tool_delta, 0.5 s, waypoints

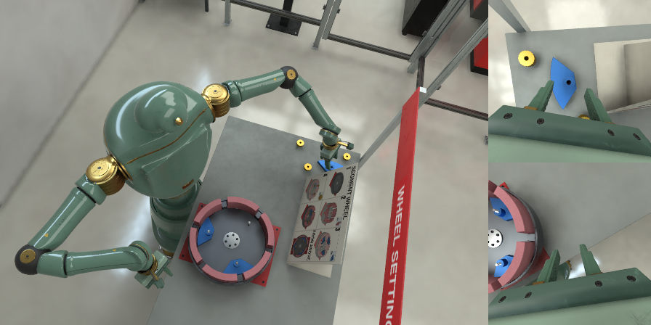R -202 1277 155, 31 93 -22, -58 0 -81, 39. L 500 1381 697, 30 93 -21, -58 0 -82, 60. Base. Camera 2307, 6 90 44, 100 -6 0

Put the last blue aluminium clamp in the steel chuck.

R501500500499500501500 L495499545500500501500 B500500500
